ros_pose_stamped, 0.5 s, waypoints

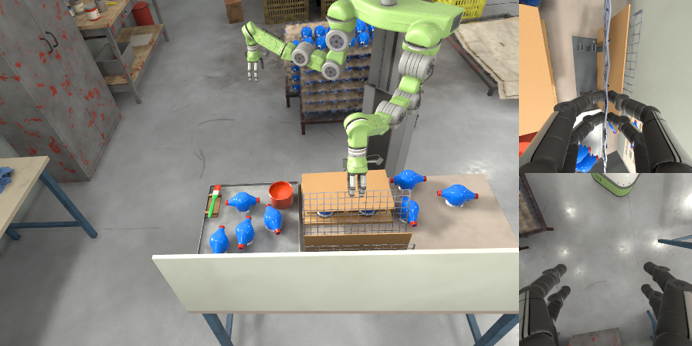R 261 -650 284, 0 0 -100, 84 55 0, 111, tips 19 -64 146, 18 64 147, -18 64 147, -18 -64 147. L 629 343 346, 29 29 -91, 64 65 41, 0, tips 18 8 146, 18 -6 146, -18 -6 146, -18 9 146. Base. Camera 1358 822 1396, -38 -57 -73, -74 66 -12
right_pose: {position: {x: 0.2612, y: -0.6498, z: 0.2843}, orientation: {x: -0.475, y: -0.880, z: 0.000, w: 0.000}}
right_gripper: {position: 0.1115}
right_thumb: {thumb_x: 0.0187, thumb_y: -0.0638, thumb_z: 0.1464}
right_index: {index_x: 0.0184, index_y: 0.0636, index_z: 0.1469}
right_middle: {middle_x: -0.0184, middle_y: 0.0637, middle_z: 0.1468}
right_ring: {ring_x: -0.0184, ring_y: -0.0637, ring_z: 0.1467}
left_pose: {position: {x: 0.6294, y: 0.3429, z: 0.3463}, orientation: {x: 0.369, y: 0.905, z: 0.194, w: 0.082}}
left_gripper: {position: 0.0000}
left_thumb: {thumb_x: 0.0185, thumb_y: 0.0084, thumb_z: 0.1460}
left_index: {index_x: 0.0184, index_y: -0.0064, index_z: 0.1458}
left_middle: {middle_x: -0.0184, middle_y: -0.0061, middle_z: 0.1462}
left_ring: {ring_x: -0.0184, ring_y: 0.0088, ring_z: 0.1455}
base: {forward: 0.0000, left: 0.0000, turn_left: 0.000}

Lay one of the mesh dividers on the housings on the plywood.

right_pose: {position: {x: 0.2613, y: -0.6499, z: 0.2843}, orientation: {x: -0.475, y: -0.880, z: 0.000, w: 0.000}}
right_gripper: {position: 0.1123}
right_thumb: {thumb_x: 0.0187, thumb_y: -0.0645, thumb_z: 0.1463}
right_index: {index_x: 0.0184, index_y: 0.0642, index_z: 0.1469}
right_middle: {middle_x: -0.0184, middle_y: 0.0640, middle_z: 0.1468}
right_ring: {ring_x: -0.0184, ring_y: -0.0629, ring_z: 0.1465}
left_pose: {position: {x: 0.5864, y: 0.2993, z: 0.3398}, orientation: {x: 0.357, y: 0.874, z: 0.305, w: 0.128}}
left_thumb: {thumb_x: 0.0184, thumb_y: -0.0240, thumb_z: 0.1237}
left_index: {index_x: 0.0184, index_y: 0.0374, index_z: 0.1097}
left_middle: {middle_x: -0.0184, middle_y: 0.0383, middle_z: 0.1092}
left_ring: {ring_x: -0.0184, ring_y: -0.0338, ring_z: 0.1116}
base: {forward: 0.0001, left: 0.0001, turn_left: 0.000}
